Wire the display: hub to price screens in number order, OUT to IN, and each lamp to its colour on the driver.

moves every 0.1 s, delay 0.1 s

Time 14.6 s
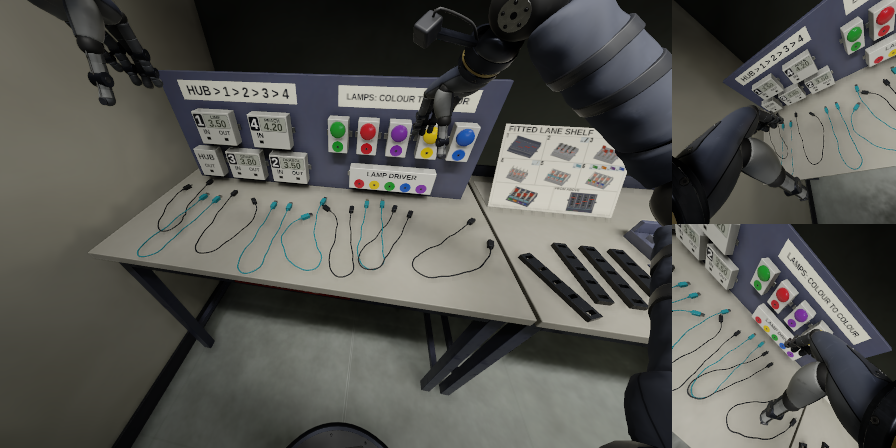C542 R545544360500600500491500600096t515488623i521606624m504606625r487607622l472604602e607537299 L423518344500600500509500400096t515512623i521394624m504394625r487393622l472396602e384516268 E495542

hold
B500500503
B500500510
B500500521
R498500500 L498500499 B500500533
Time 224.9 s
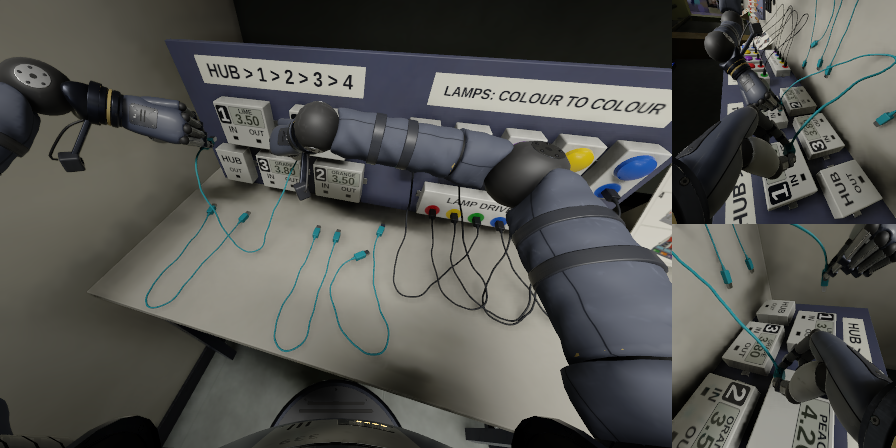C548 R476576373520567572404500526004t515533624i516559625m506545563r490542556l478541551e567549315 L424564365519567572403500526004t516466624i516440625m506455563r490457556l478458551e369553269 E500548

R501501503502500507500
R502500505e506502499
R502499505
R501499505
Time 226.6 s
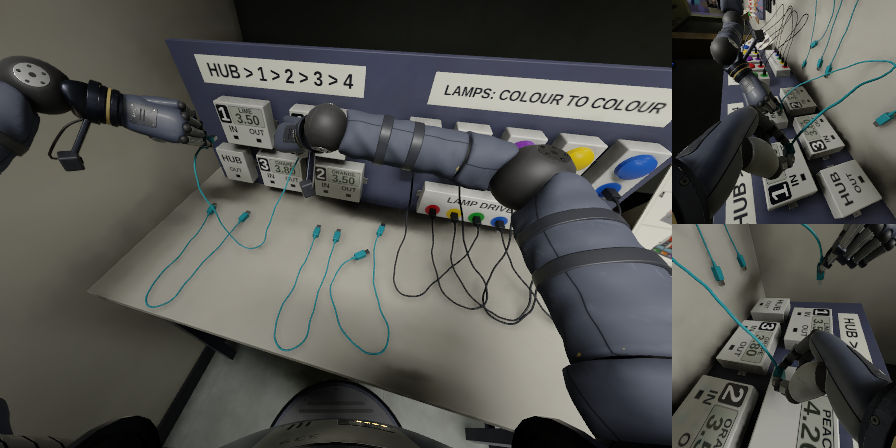C548 R477576377515567573404494526003t516534624i516559625m506545563r490543556l478541551e569551315 L424564366519567572403500526003t514466624i516440625m506455563r490457556l478458551e369553270 E500548

R507501511i507466482
R508501512
R509502514
R510502514 Lt503485495
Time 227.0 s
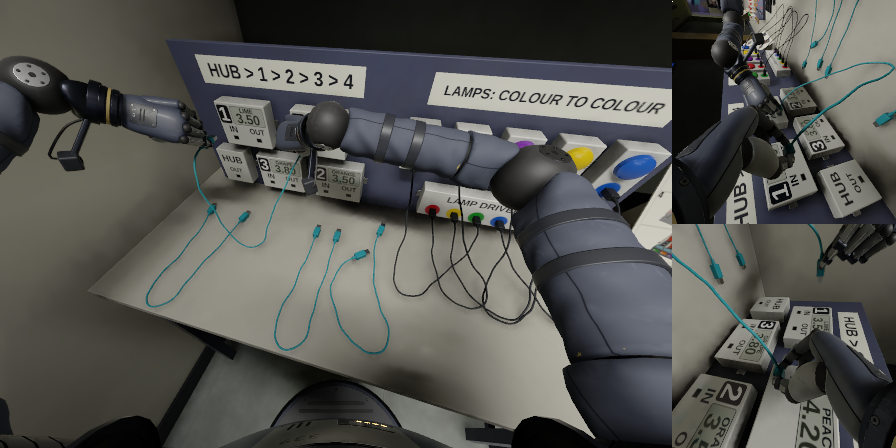C548 R477576378515567573403494525002t517535623i516560625m506545563r490543556l478541551e570551315 L424564366519567572403500526003t514466624i516440625m506455563r490457556l478458551e369553270 E500548

R511502515
R512503517
R513503518501502500500
hold
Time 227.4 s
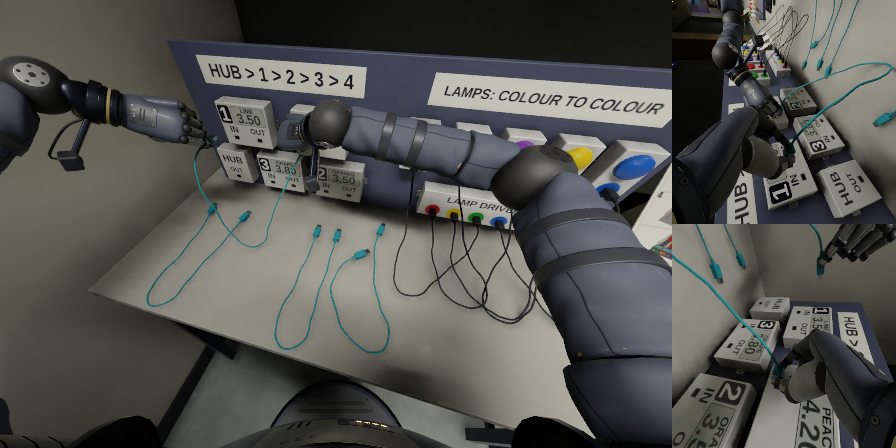C548 R478576380514567573403494524002t518536623i516560625m506545563r490543556l478541551e570551316 L424563366519567572403500526004t515466624i516440625m506455563r490457556l478458551e369553271 E500548

hold
R512504518
R513504519
R515504521
R516504522
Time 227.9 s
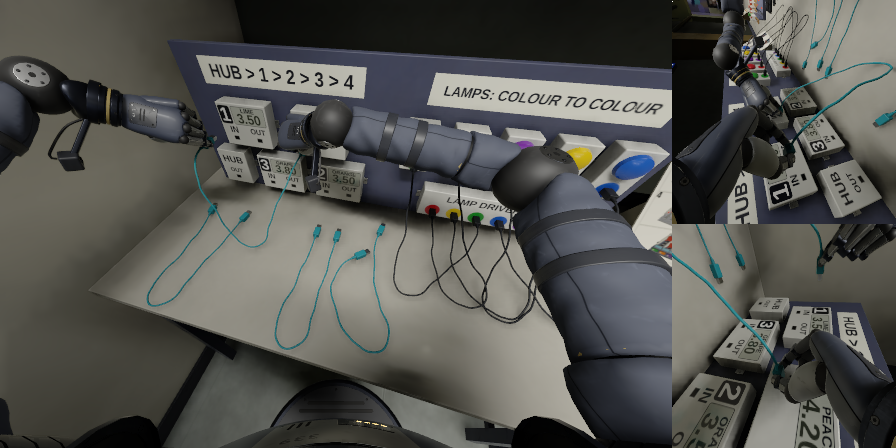C548 R478576380513567573403493524002t519536623i517560625m506545563r490543556l478541551e571551316 L424563366519567572403500526004t515466624i516440625m506455563r490457556l478458551e369553271 E500548

R517504523
hold
hold
hold
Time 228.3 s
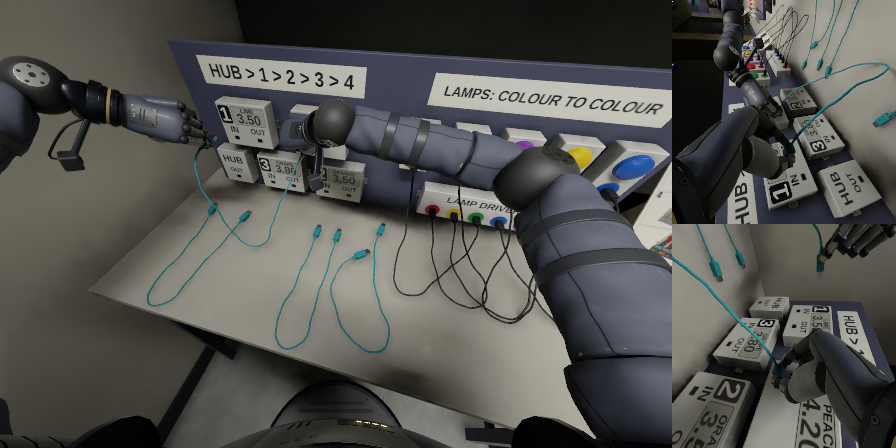C548 R479576381513567573403493523002t519536623i517560625m506545563r490543556l478541551e571551316 L424563366519567572403500526004t515466624i516440625m506455563r490457556l478458551e369553271 E500548

hold
R510503513
R505503506
R501503500
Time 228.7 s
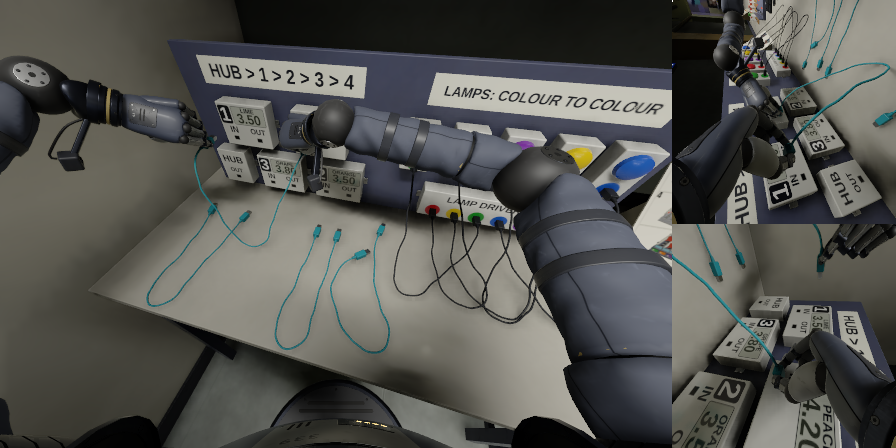C548 R478576380514567573403493524002t518536623i517560625m506545563r490543556l478541551e571551315 L424563366519567572403500526004t515466624i516440625m506455563r490457556l478458551e369553270 E500548

R498502495
R498502495
R498501496 L500500499
L499499498
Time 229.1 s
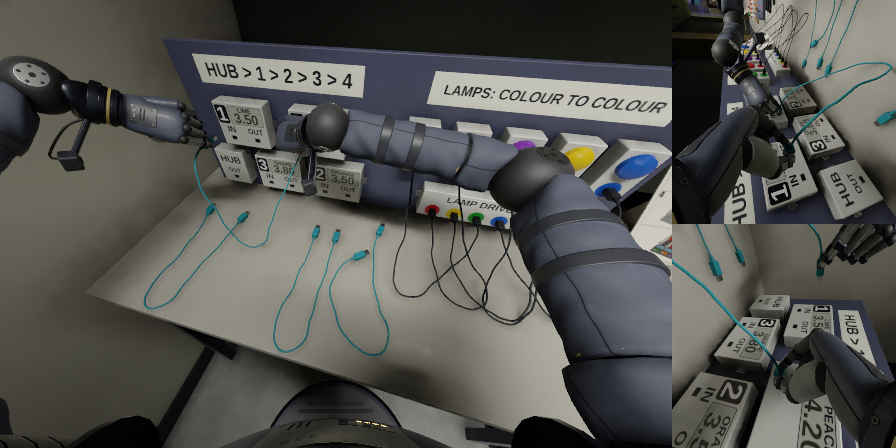C548 R477576378515566573404493526002t515536623i516560625m506545563r490543556l478541551e569551314 L424564365519567572403500526004t515466624i516440625m506455563r490457556l478458551e369553269 E500548

hold
hold
hold
hold
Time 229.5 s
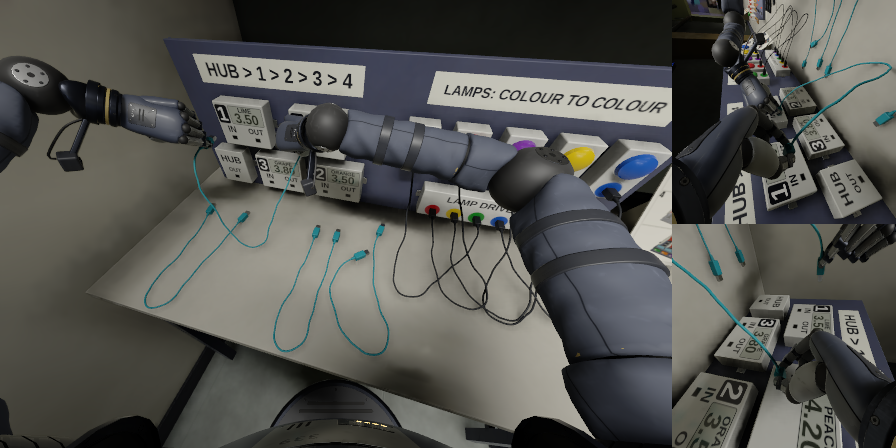C548 R477576378515566573404493526002t515535623i516560625m506545563r490543556l478541551e569551314 L424564365519567572403500526004t515466624i516440625m506455563r490457556l478458551e369553269 E500548

R500499499500500500500
Lt504485495
Rt507533483m500500499
hold
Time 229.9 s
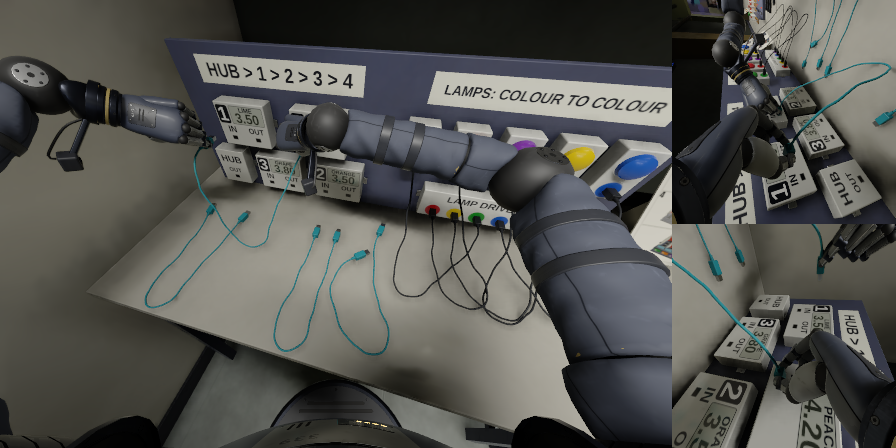C548 R477576378515566573404493526002t515535623i516560625m506545563r490543556l478541551e569551314 L424564365519567572403500526004t516466624i516440625m506455563r490457556l478458551e369553269 E500548

R500500499
Lt501484495
R500500499
L501500500
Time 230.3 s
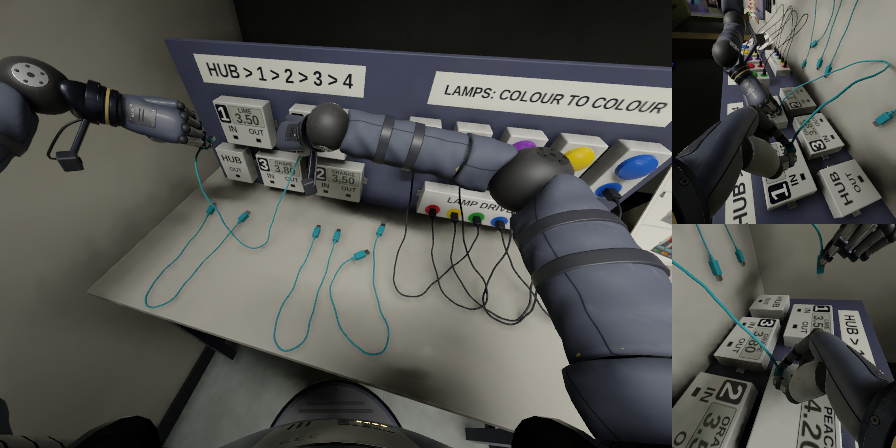C548 R477576379515566573404493526002t515535623i516560625m506545562r490543556l478541551e569551314 L424564365519567572403500526004t517467624i516440625m506455563r490457556l478458551e369553269 E500548

Rt507532485i507467483
Rt503516495i503483494 Lt500484495
Rt500499500i501500500
Rt500499500i500502500
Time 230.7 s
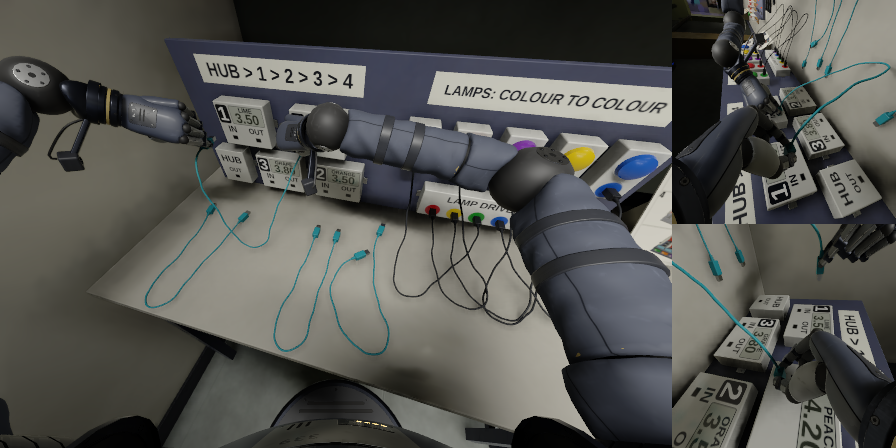C548 R477576378515566573404493526003t515535624i516561625m506545562r490543556l478541551e569551314 L424564365519567572403500526004t517467624i516440625m506455563r490457556l478458551e369553269 E500548

Rt500498500i499503500
Rt500497500i499503500
Rt500495500i499503500m500499503r500499502l500499501
Rm500499504r500497503l500499503
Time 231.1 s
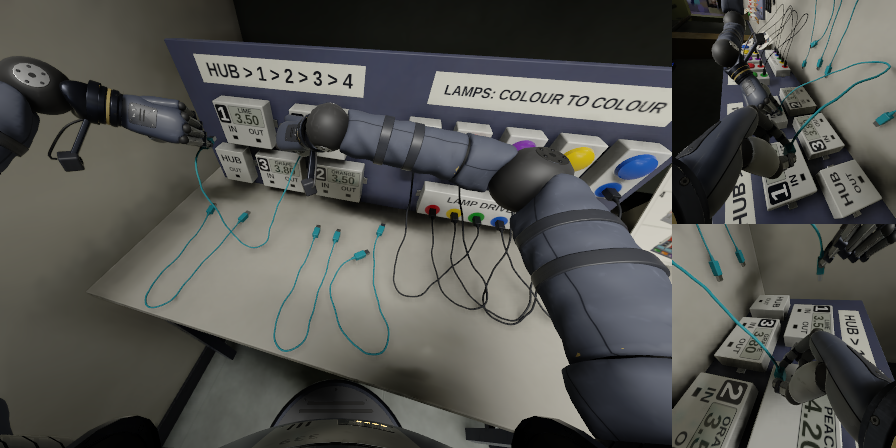C548 R477576378515566573404493526008t515531624i515565626m506545562r490543556l478541551e569551314 L424564365519567572403500526004t516467624i516440625m506455563r490457556l478458551e369553269 E500548

Rt500498501i500500499m500499508r500498506l501497504
R500496496t500495501i500504500m500501505r500499504l501499505 L504502500
R499490490m500500503r500500503 L511507501
R504485482499500499500i500503500m500500502r500500502l500500503 L521512503
